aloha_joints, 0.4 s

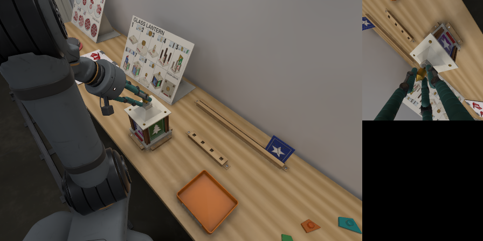R joints -20 -19 6 131 -71 54 11, 551 104 1009, 51 -36 -78, -64 44 -62, 31. Torso joints 730. Base. Camera 81 -139 1490, 64 14 -76, 24 -97 2
[-0.349, -0.336, 0.111, 2.294, -1.231, 0.945, 0.200, 0.24, 0.730, 0.000, 0.000, 0.000]

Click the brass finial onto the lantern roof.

[-0.345, -0.341, 0.129, 2.313, -1.254, 0.920, 0.251, 0.01, 0.730, 0.000, 0.000, 0.000]
